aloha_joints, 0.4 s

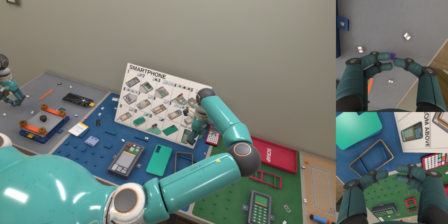R joints 129 83 -97 95 108 -84 54, 540 -313 110, 2 1 -100, 96 -28 1, 13, tips 0 -16 129, 12 15 131, -12 15 130. L joints 105 104 -90 78 107 -80 -79, 465 588 44, -2 1 -100, -26 97 1, 2, tips 0 11 130, 12 -11 132, -12 -6 130. Torso joints 375. Base. Camera -211 -378 881, 74 20 -65, 33 -94 9
[1.828, 1.814, -1.577, 1.369, 1.863, -1.398, -1.375, 0.02, 0.000, 0.011, 0.130, 0.012, -0.011, 0.132, -0.012, -0.006, 0.130, 2.255, 1.445, -1.693, 1.664, 1.880, -1.465, 0.940, 0.11, 0.000, -0.016, 0.129, 0.012, 0.015, 0.131, -0.012, 0.015, 0.130, 0.375, 0.000, 0.000, 0.000]

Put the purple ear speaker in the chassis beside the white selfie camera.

[1.907, 1.837, -1.462, 1.548, 1.818, -1.543, -1.320, 0.00, 0.000, 0.007, 0.128, 0.012, -0.006, 0.129, -0.012, -0.005, 0.130, 2.255, 1.445, -1.693, 1.664, 1.880, -1.465, 0.940, 0.11, 0.000, -0.016, 0.130, 0.012, 0.014, 0.131, -0.012, 0.014, 0.130, 0.375, 0.000, 0.000, 0.000]
